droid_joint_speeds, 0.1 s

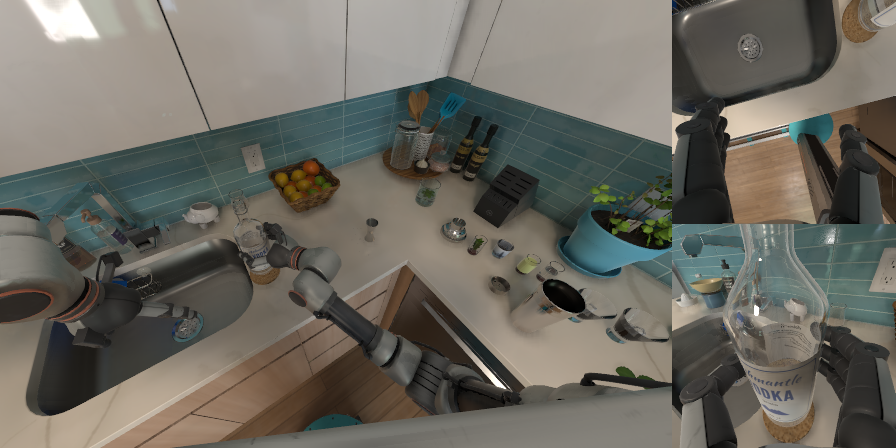R joints 16 -3 -50 100 16 -34 84, 565 188 155, 54 82 -20, 83 -55 1, 73, tips 0 -47 144, 23 41 146, 0 43 146, -23 42 146. L joints 96 86 -99 140 -100 83 -28, 334 346 212, 17 2 -99, 12 -99 0, 126, tips 0 76 145, 23 -74 147, 0 -74 147, -23 -74 147. Torso joints 859. Base. Camera 131 -7 675, 68 -6 -73, -9 -100 0

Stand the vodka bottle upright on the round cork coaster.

[0.00, 0.00, 0.00, 0.00, 0.01, 0.00, 0.00, 0.54, 0.000, 0.000, 0.000, 0.000, 0.000, 0.000, 0.000, 0.000, 0.000, 0.000, 0.000, 0.000, 0.00, -0.01, 0.00, -0.01, 0.00, 0.00, 0.00, 0.00, 0.000, 0.000, 0.000, 0.000, 0.000, 0.000, 0.000, 0.000, 0.000, 0.000, 0.000, 0.000, 0.000, 0.000, 0.000, 0.00]
